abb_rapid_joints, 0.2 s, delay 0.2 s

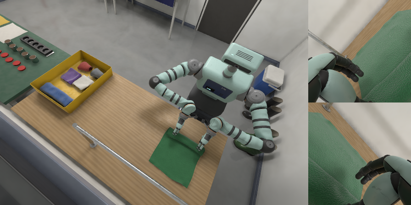R joints 81 52 -77 128 61 -109 132, 501 -93 870, 23 0 -97, 97 -1 23, 49, tips 13 9 105, 18 70 106, 3 71 105. L joints 80 52 -75 128 61 -108 130, 500 87 870, 23 -1 -97, -97 1 -23, 49, tips 13 -9 105, 18 -70 105, 3 -70 106. Torso joints 178. Base. Camera 940 -118 1832, -48 -21 -85, -53 84 10
T_ROB_R: MoveAbsJ [81.2,52.5,-76.7,128.5,61.2,-108.7,132.0], vmax, fine, tool0;
T_ROB_R: g_MoveTo 49.3;
T_ROB_R: Set_thumb [12.5,8.5,104.5];
T_ROB_R: Set_index [18.1,70.3,105.7];
T_ROB_R: Set_middle [3.2,70.5,105.4];
T_ROB_L: MoveAbsJ [80.0,51.6,-75.0,128.0,60.9,-108.4,129.9], vmax, fine, tool0;
T_ROB_L: g_MoveTo 49.0;
T_ROB_L: Set_thumb [12.6,-8.6,104.7];
T_ROB_L: Set_index [17.6,-70.2,105.5];
T_ROB_L: Set_middle [3.1,-70.3,105.5];
Set_torso [178.5];
Set_base [0.0,0.0,0.0];

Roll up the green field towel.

T_ROB_R: MoveAbsJ [77.5,50.9,-79.7,130.8,52.9,-113.4,136.8], vmax, fine, tool0;
T_ROB_R: g_MoveTo 52.8;
T_ROB_R: Set_thumb [12.6,6.8,104.5];
T_ROB_R: Set_index [18.1,72.3,105.7];
T_ROB_R: Set_middle [3.2,72.5,105.4];
T_ROB_L: MoveAbsJ [76.3,49.8,-78.0,130.5,52.6,-113.6,135.5], vmax, fine, tool0;
T_ROB_L: g_MoveTo 52.6;
T_ROB_L: Set_thumb [12.7,-6.9,104.7];
T_ROB_L: Set_index [17.6,-71.7,105.5];
T_ROB_L: Set_middle [3.1,-72.3,105.5];
